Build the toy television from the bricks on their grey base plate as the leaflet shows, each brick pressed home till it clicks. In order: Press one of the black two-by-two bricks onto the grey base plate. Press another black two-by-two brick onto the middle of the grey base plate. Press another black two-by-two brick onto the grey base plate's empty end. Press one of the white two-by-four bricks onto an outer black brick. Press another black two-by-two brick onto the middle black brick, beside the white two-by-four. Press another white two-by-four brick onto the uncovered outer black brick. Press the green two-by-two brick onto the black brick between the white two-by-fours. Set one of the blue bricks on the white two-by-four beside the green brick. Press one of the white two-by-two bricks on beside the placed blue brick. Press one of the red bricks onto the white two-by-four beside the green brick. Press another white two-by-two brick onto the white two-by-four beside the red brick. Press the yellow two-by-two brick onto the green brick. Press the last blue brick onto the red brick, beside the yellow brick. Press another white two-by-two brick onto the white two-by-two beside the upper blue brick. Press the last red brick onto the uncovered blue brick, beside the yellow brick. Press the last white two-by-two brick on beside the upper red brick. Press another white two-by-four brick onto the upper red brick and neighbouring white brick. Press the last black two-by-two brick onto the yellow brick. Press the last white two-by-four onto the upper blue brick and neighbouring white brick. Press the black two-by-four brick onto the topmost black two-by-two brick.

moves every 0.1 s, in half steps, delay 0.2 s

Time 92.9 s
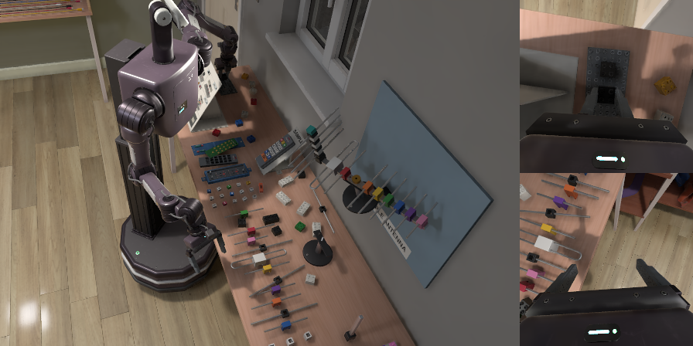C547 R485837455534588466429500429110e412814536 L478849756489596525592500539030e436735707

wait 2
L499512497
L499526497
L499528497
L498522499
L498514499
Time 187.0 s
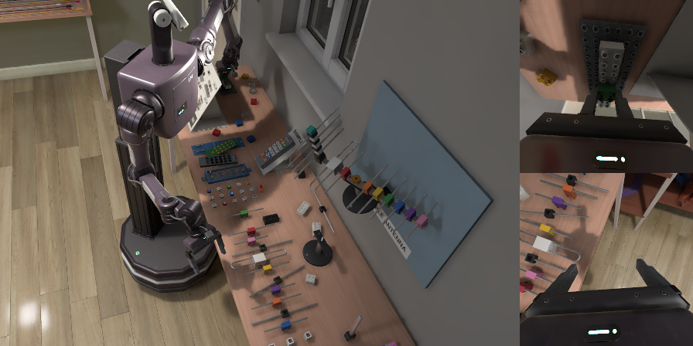C547 R484837454534588466429501429110e412814536 L478848755483589542408501461030e475716704

L497518501
L498506499
L496502498
hold
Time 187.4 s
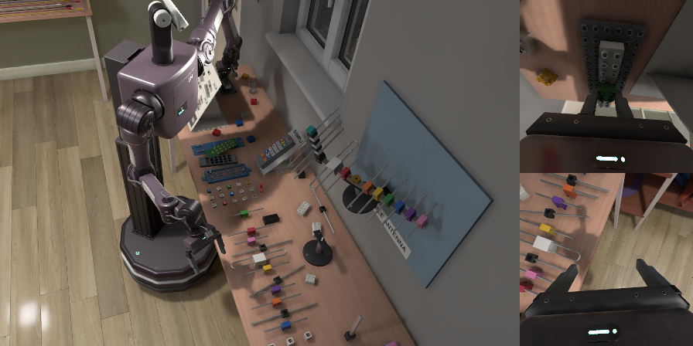C547 R484837454534588466429500429110e411814536 L478848755483589541408501461030e475716704

hold
L496502498497500501520
hold
hold
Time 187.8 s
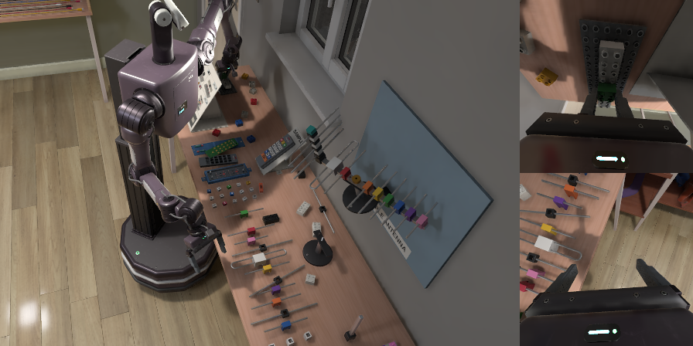C547 R485837455534588466429500429110e412814536 L478847756483590540408501461030e474715704

hold
L497502496
hold
hold
hold
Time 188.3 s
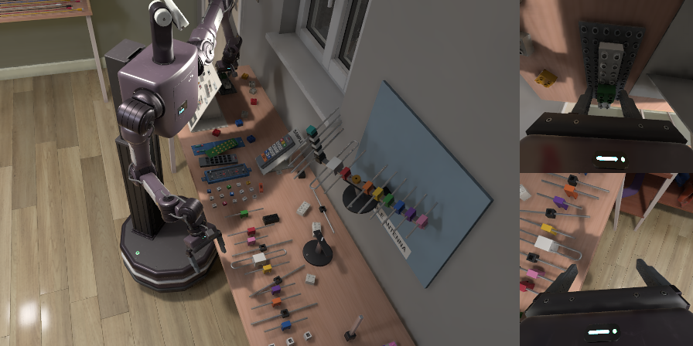C547 R485837455534588466429500429110e412814536 L478848755483590540408500461050e474715704

L497478501500500500492e486484497
L500456496
L506446470499498497500
L516448441496496496500
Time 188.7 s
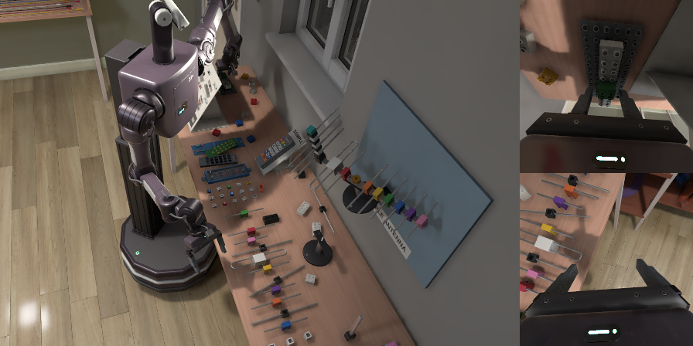C547 R485837455534588466429500429110e412814536 L478845756483590540408500461050e473714703

L528470418492494494500
L533494403490492493500
L534506396490492493500e488498501
L534506396490492493500e489504504
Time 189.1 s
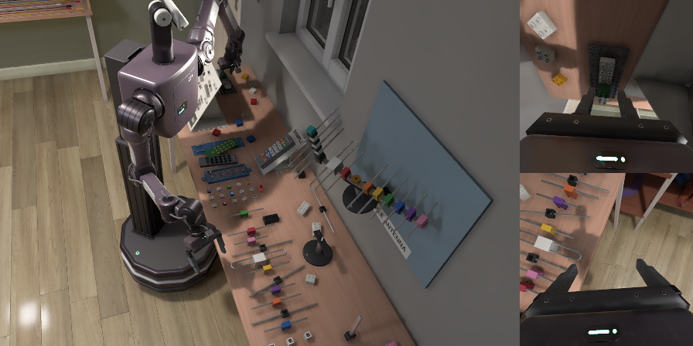C547 R484837454534588466429500429110e412814536 L483836741485592535409502458042e468704700

L535506395490492493500e497508505
L535504395490492493500e504514506
L536504393489492495500e507516508
L535504395489492495500e511524510
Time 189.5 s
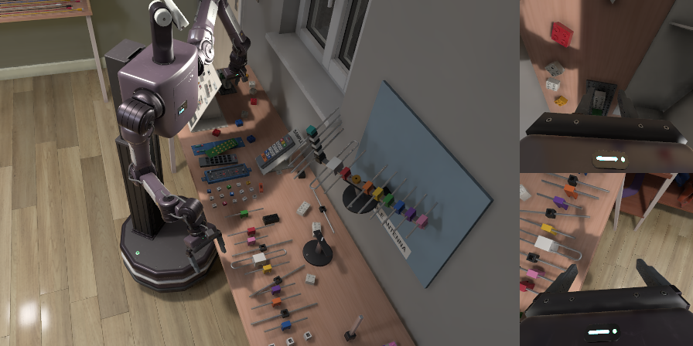C547 R485837455534588466429500429110e412814536 L492838718489595528412503452042e466704700

L535506395490492493500e513530513
L535506395488492492500e518536513
L534504396487492494500
L535502395489492495500
